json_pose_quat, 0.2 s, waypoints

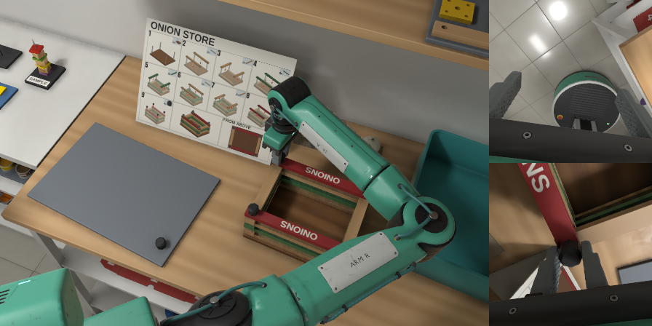R 472 -560 128, 0 1 -100, -50 87 1, 26. L 646 251 211, 0 0 -100, 0 -100 0, 110. Base. Camera -114 -180 1060, 52 -25 -81, -40 -91 2
{"right": {"position": [0.472, -0.560, 0.128], "rotation": [0.001, -0.258, 0.966, 0.003], "gripper": 0.026}, "left": {"position": [0.646, 0.251, 0.211], "rotation": [0.001, -1.000, 0.000, 0.001], "gripper": 0.110}, "base": [0.000, 0.000, 0.000]}

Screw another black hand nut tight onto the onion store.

{"right": {"position": [0.471, -0.560, 0.128], "rotation": [0.000, -0.256, 0.967, 0.004], "gripper": 0.041}, "left": {"rotation": [0.000, -1.000, 0.000, 0.000]}}
